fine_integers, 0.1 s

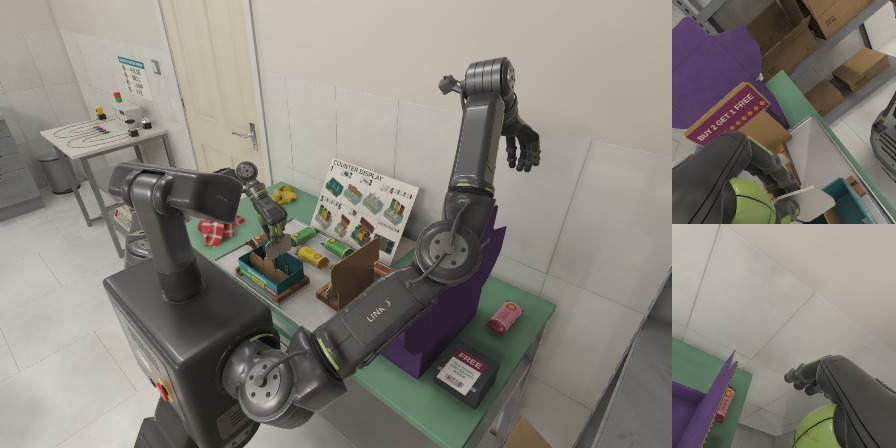R 600 -258 1382, 0 0 -100, 98 -19 0, 96, tips 15 -12 123, 21 106 124, 4 106 125, -13 107 122, -28 104 102. L 431 323 1026, 0 -7 -100, 1 100 -7, 0, tips 15 -39 124, 24 -53 125, 6 -53 125, -10 -42 56, -22 -42 51. Base. Camera -154 -540 1732, 60 60 -54, 69 -72 -2
60045,-25845,138163,24230,19982,36,9600,1496,-1203,12307,2111,10564,12424,395,10632,12533,-1254,10667,12163,-2815,10435,10223,43090,32322,102590,94,31393,-1067,0,1501,-3898,12417,2378,-5274,12522,643,-5275,12531,-1037,-4176,5593,-2191,-4200,5080,0,0,0

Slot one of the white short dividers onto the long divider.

60055,-25818,138153,24236,19983,38,9600,1492,-1200,12307,2112,10562,12425,393,10631,12533,-1256,10666,12164,-2816,10434,10224,41901,34515,101156,80,31427,-966,0,1501,-4798,12117,2252,-4854,12375,614,-4859,12295,-1025,-4369,5521,-2150,-4201,5056,0,-13,-1
